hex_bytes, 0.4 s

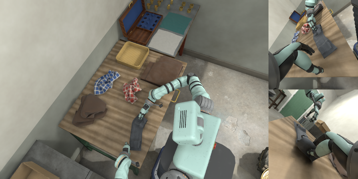R -17 1315 522, -32 88 -36, -59 -48 -65, 5, tips 13 28 105, 18 45 106, 8 47 106. L -104 1256 271, 0 100 0, 2 0 -100, 58, tips 13 -4 105, 17 -75 106, 4 -75 105. Base. Camera 2148, -4 86 50, 100 5 0

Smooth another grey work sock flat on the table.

80F68071A8BA7EF7E5FFF80080080080080080080080080080080080080080080048A800800800800800800800800800800800800
